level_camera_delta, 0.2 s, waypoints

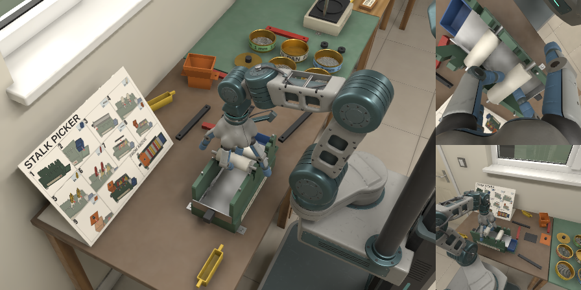R 45 960 787, 0 100 0, -47 0 -88, 29, tips 0 -23 156, 97 0 156, 0 25 157, -98 0 156. Camera 1115, 0 75 66, 100 0 0

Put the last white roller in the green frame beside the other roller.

R501527500500500500485t500523488i500500500m500465478r500500500
